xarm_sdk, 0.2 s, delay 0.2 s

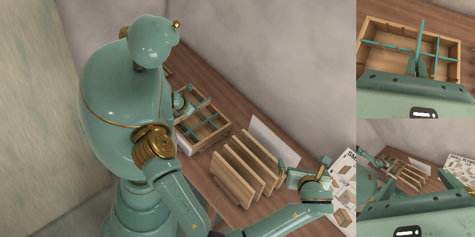R 458 -334 570, 28 79 -55, 94 -34 -1, 110. L 299 296 92, 59 30 -75, 46 -89 1, 5. Base. Camera -49 -840 1566, 14 59 -80, 98 -18 4
right.set_servo_cartesian([458.1, -333.8, 569.6, -179.2, -56.6, 69.6])
right.set_gripper_position(850)
left.set_servo_cartesian([299.3, 296.0, 92.3, 179.4, -41.3, 27.9])
left.set_gripper_position(40)
base.move(0.0, 0.0, 0.0)

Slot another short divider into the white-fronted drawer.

right.set_servo_cartesian([458.1, -333.6, 569.7, -179.3, -56.6, 69.7])
left.set_servo_cartesian([299.1, 295.3, 82.5, 179.4, -41.3, 27.9])
left.set_gripper_position(2)
base.move(-0.1, 0.0, 0.0)
